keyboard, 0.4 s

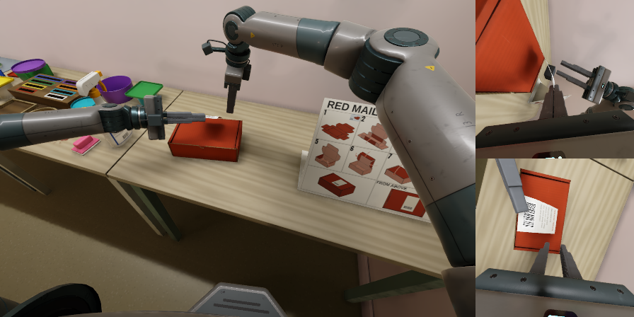R -24 409 594, -12 99 12, 13 -10 99, 29. L -119 401 519, 95 18 25, 5 -89 45, 0. Base. Camera 1351, 0 76 65, 100 0 0

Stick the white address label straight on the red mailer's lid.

R> d2 L> d2
